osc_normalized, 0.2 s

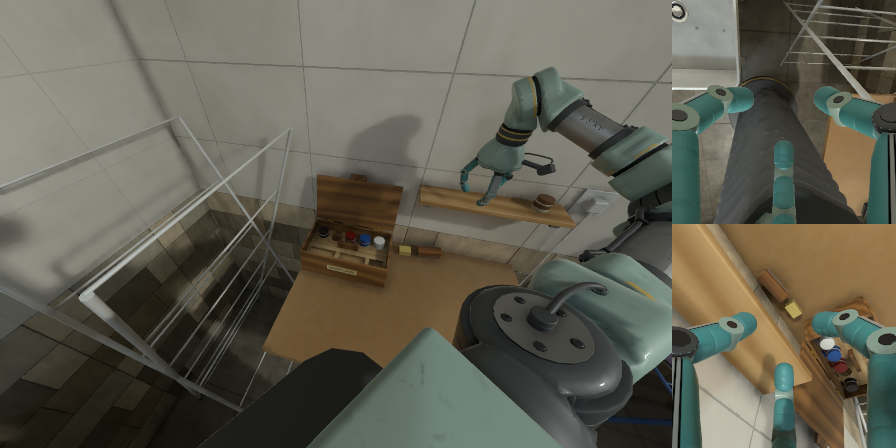R 247 -665 376, 6 -8 -100, 42 91 -5, 50, tips 0 -33 147, 29 17 146, -29 17 147. L 331 298 516, 26 0 -97, 91 -34 24, 55, tips 0 35 147, 30 -18 147, -31 -18 147. Base. Head -38 42. Camera 89 -53 718, 58 -46 -67, -61 -79 0

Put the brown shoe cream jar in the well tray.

[-0.147, -0.187, 0.022, -0.005, 0.006, 0.002, 0.29, 0.000, 0.000, 0.000, 0.000, 0.000, 0.000, 0.000, 0.000, 0.000, 0.000, 0.000, 0.000, 0.000, 0.000, 0.000, 0.23, 0.000, 0.000, 0.000, 0.000, 0.000, 0.000, 0.000, 0.000, 0.000, 0.000, 0.000, 0.000, 0.000, 0.000]
